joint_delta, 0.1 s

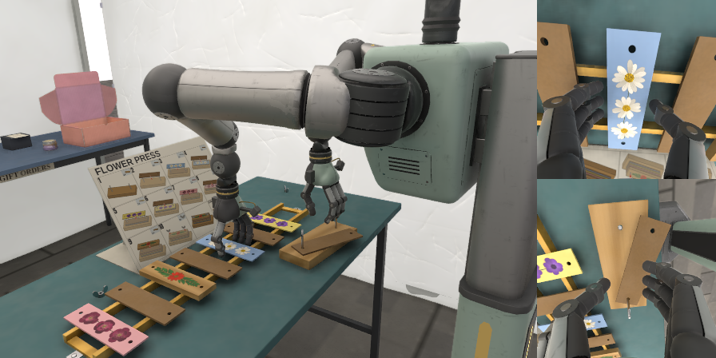R joints 101 17 -109 128 -70 1 19, 342 -47 105, -5 1 -100, -100 2 5, 46, tips 0 -33 145, 23 31 147, 0 31 147, -23 31 147. L joints 97 27 -120 100 -61 1 78, 512 141 32, 1 -2 -100, -11 99 -2, 66, tips 0 43 145, 23 -41 147, 0 -41 147, -23 -41 147. Torso joints 757. Base. Camera -225 821 554, 62 -71 -32, -76 -65 -3

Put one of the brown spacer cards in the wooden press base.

R515519507491494524475501t500499500i500500500m500500500r500500500 L500499500499500500500501t500500500i500500500m500500500r500500500 B500500500
